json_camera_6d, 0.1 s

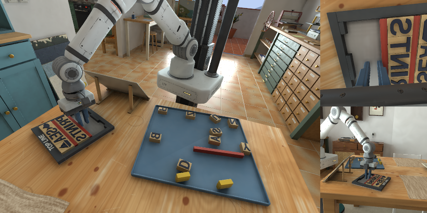R -310 61 612, -8 80 59, -61 43 -66, 15. Base. Camera 460, 8 -80 -59
{"arm": {"position": [-0.310, 0.061, 0.612], "rotation": [0.785, 0.416, -0.459, -0.615, 0.432, -0.660], "gripper": 0.015}, "base": [0.000, 0.000, 0.000]}

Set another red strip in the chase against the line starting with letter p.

{"arm": {"position": [-0.308, 0.055, 0.610], "rotation": [0.785, 0.417, -0.458, -0.615, 0.431, -0.661], "gripper": 0.015}, "base": [0.000, 0.000, 0.000]}
